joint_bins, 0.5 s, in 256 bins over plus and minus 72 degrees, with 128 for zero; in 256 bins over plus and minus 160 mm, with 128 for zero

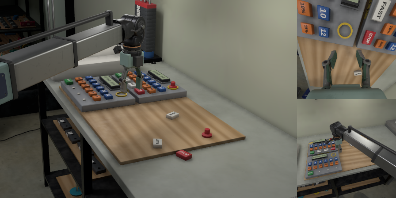R joints -30 94 212 212 0 -94 -72, 811 446 87, 0 1 -100, 98 21 0, 57. Torso joints 617. Base. Camera 169 -889 618, 44 82 -36, 89 -46 3

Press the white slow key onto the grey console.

141 127 132 132 128 128 106 150 128 128 128 128
